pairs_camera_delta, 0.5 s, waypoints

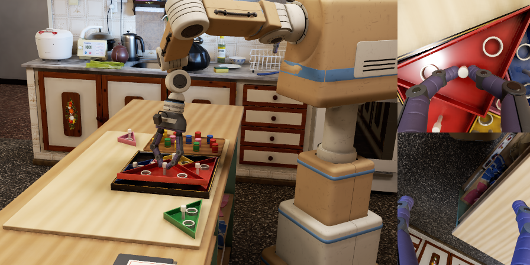R 357 -325 1855, -2 95 31, -89 12 -45, 126, tips 0 -74 146, 0 74 147. L -96 88 1358, -16 99 5, -89 -17 43, 7, tips 0 12 145, 0 -12 146. Base. Camera 1430, 3 -95 -31

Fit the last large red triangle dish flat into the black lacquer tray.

R: position x=+0 y=+0 z=+0 rotation rx=+0.1 ry=+0.0 rz=+0.0 | L: position x=-1 y=+0 z=+1 grip=-7 thumb thumb_x=+0 thumb_y=-22 thumb_z=-12 index index_x=+0 index_y=+32 index_z=-19
